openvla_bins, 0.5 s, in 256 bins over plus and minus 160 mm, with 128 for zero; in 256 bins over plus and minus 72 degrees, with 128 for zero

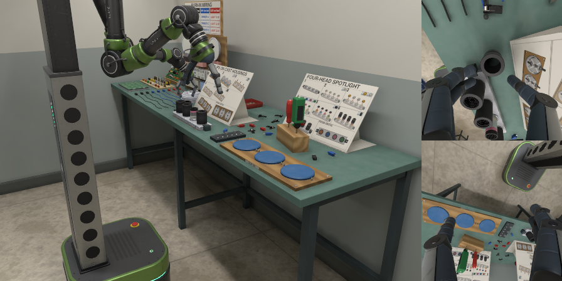R -30 -193 1272, -1 88 47, -83 -27 49, 126, tips 0 -75 146, 12 74 147, -12 74 147. L -142 -272 2145, 0 94 33, 99 -4 13, 55, tips 0 36 145, 12 -36 147, -12 -35 146. Base. Camera 1380, -2 -94 -34

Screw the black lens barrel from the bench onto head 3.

128 128 128 128 128 128 255 128 128 128 128 128 128 128 128 128 127 127 129 128 128 128 111 128 128 128 128 128 128 128 128 128 128 128 128
